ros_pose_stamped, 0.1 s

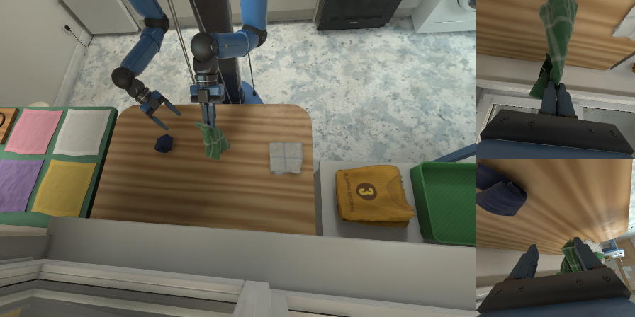R 410 -124 276, 36 58 -73, -85 53 0, 70. L 497 85 417, 72 -1 -69, 5 100 3, 8. Base. Camera 812 276 1028, -31 -14 -94, -8 99 -12
right_pose: {position: {x: 0.4102, y: -0.1237, z: 0.2760}, orientation: {x: -0.450, y: 0.815, z: 0.177, w: 0.320}}
right_gripper: {position: 0.0696}
left_pose: {position: {x: 0.4971, y: 0.0849, z: 0.4166}, orientation: {x: 0.028, y: 0.919, z: 0.005, w: 0.394}}
left_gripper: {position: 0.0076}
base: {forward: 0.0000, left: 0.0000, turn_left: 0.000}

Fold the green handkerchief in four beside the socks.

right_pose: {position: {x: 0.4091, y: -0.1183, z: 0.2764}, orientation: {x: -0.461, y: 0.802, z: 0.190, w: 0.329}}
left_pose: {position: {x: 0.4937, y: 0.0813, z: 0.4201}, orientation: {x: 0.004, y: 0.914, z: 0.002, w: 0.406}}
left_gripper: {position: 0.0049}
base: {forward: 0.0001, left: 0.0002, turn_left: 0.000}
